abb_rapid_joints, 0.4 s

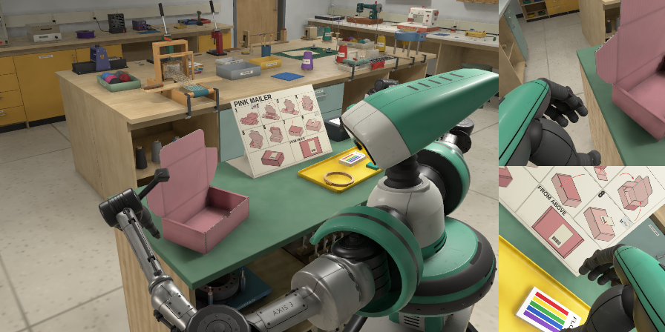R joints 55 95 -34 67 100 -66 -21, 452 -688 139, -1 -3 -100, 99 -13 -1, 73, tips 15 3 125, 21 91 126, 4 91 125, -13 92 122, -28 93 108. L joints 85 75 -60 99 108 -58 15, 556 268 166, -4 -50 -86, -97 23 -9, 46, tips 14 -17 125, 21 -77 125, 3 -78 126, -13 -78 121, -28 -80 109. Torso joints 194. Base. Camera -133 835 734, 52 -74 -43, -82 -58 0
T_ROB_R: MoveAbsJ [54.9,95.4,-33.8,67.0,100.3,-65.9,-21.1], vmax, fine, tool0;
T_ROB_R: g_MoveTo 73.5;
T_ROB_R: Set_thumb [14.8,2.8,124.7];
T_ROB_R: Set_index [20.9,91.2,125.7];
T_ROB_R: Set_middle [3.8,91.2,125.2];
T_ROB_R: Set_ring [-12.7,91.6,121.8];
T_ROB_R: Set_little [-27.5,93.2,107.7];
T_ROB_L: MoveAbsJ [84.9,75.4,-60.3,99.2,108.3,-57.9,14.6], vmax, fine, tool0;
T_ROB_L: g_MoveTo 45.9;
T_ROB_L: Set_thumb [14.4,-16.6,124.5];
T_ROB_L: Set_index [21.0,-77.5,125.4];
T_ROB_L: Set_middle [3.5,-77.6,125.7];
T_ROB_L: Set_ring [-12.7,-78.1,121.4];
T_ROB_L: Set_little [-27.8,-79.9,109.1];
Set_torso [193.8];
Set_base [0.0,0.0,0.0];

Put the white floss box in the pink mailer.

T_ROB_R: MoveAbsJ [52.6,95.5,-37.2,64.8,102.6,-61.2,-22.3], vmax, fine, tool0;
T_ROB_R: g_MoveTo 76.5;
T_ROB_R: Set_thumb [14.8,1.0,124.7];
T_ROB_R: Set_index [20.9,92.6,125.7];
T_ROB_R: Set_middle [3.8,92.7,125.2];
T_ROB_R: Set_ring [-12.6,93.1,121.8];
T_ROB_R: Set_little [-27.4,93.5,108.2];
T_ROB_L: MoveAbsJ [85.0,75.3,-60.4,99.2,108.3,-57.9,14.6], vmax, fine, tool0;
T_ROB_L: g_MoveTo 46.3;
T_ROB_L: Set_thumb [14.5,-16.3,124.5];
T_ROB_L: Set_index [21.0,-77.7,125.5];
T_ROB_L: Set_middle [3.5,-77.7,125.7];
T_ROB_L: Set_ring [-12.7,-78.3,121.4];
T_ROB_L: Set_little [-27.7,-80.1,109.1];
Set_base [0.0,-0.1,0.0];
